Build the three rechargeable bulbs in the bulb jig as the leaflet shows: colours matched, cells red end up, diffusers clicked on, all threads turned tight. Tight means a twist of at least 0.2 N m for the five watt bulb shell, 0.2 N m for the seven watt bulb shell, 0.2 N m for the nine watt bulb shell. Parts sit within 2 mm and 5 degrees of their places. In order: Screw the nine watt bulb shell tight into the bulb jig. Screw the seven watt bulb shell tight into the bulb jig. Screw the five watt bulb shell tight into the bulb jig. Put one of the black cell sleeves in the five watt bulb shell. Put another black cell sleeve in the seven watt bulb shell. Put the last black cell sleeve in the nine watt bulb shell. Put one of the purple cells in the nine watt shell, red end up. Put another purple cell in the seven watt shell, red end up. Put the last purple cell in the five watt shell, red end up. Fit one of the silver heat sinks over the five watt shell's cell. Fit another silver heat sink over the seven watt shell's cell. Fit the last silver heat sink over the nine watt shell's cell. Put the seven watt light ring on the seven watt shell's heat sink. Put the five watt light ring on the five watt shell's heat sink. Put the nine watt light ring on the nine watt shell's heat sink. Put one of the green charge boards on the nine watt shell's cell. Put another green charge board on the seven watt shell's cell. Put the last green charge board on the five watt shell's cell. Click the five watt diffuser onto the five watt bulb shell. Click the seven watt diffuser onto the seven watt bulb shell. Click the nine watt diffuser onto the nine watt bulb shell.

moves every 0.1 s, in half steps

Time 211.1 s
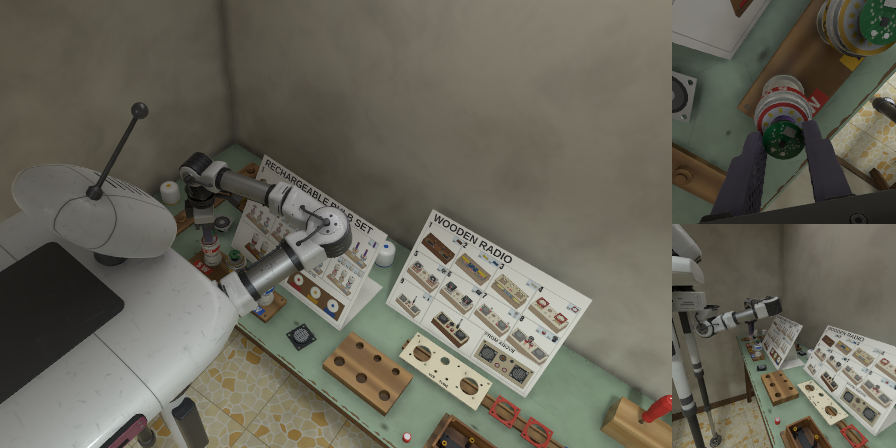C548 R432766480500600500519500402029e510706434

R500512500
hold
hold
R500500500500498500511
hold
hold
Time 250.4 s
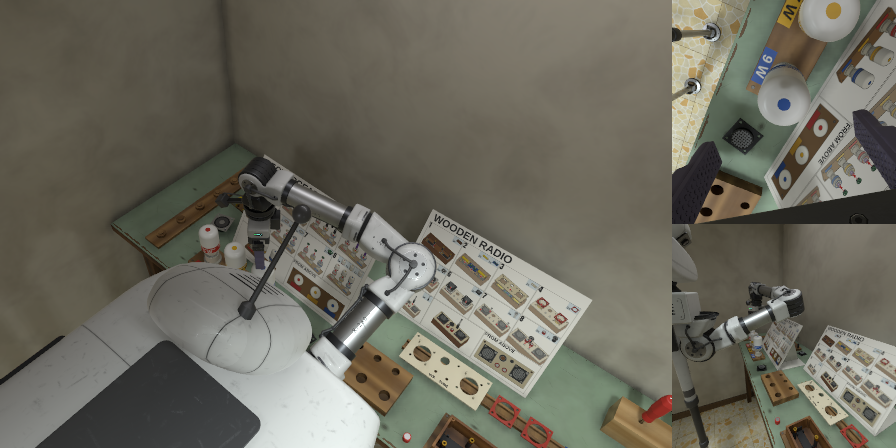C548 R471740449499600500498500600100e549698405

done
